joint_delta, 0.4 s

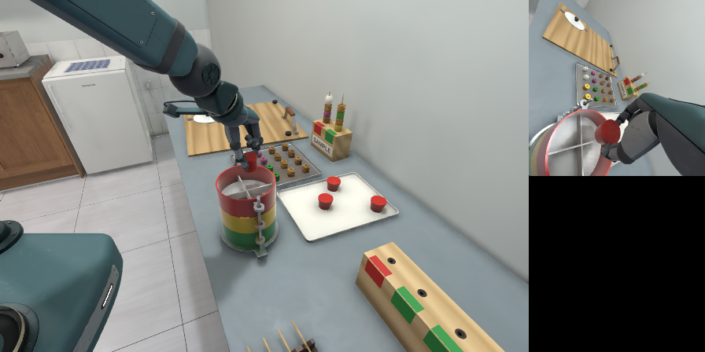R joints -52 8 123 12 -17, 355 390 1066, 15 -9 -98, 42 91 -2, 21, tips 15 22 124, 15 72 125, 6 44 70. Torso joints 665. Base. Camera 406 -118 1382, -3 81 -58, 100 2 -2

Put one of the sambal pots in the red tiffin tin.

R457476551476507485t500504499i500497500m500500500 B500500500
